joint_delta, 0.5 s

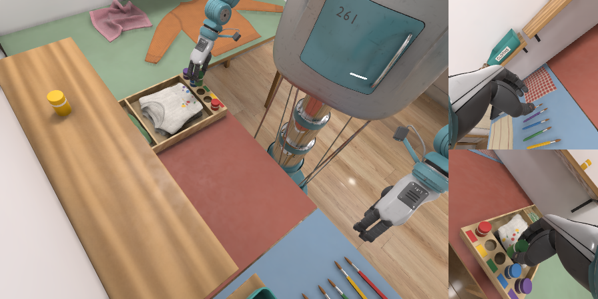R joints -62 27 18 110 50 -16 -19, 119 -413 135, 2 0 -100, 100 -1 2, 25, tips 15 27 124, 21 66 125, 4 66 125. L joints 27 56 -47 131 24 -71 53, 402 216 334, 8 -1 -100, -98 17 -8, 28, tips 15 -25 124, 21 -68 125, 4 -69 125. Torso joints 516. Base. Camera 740 12 866, -48 -21 -85, -55 83 11

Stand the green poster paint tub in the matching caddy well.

R544534418402527579480485t501515495i499489497m500495498 L500500500500500500500499t500500500i500500500m500499500 B500500500
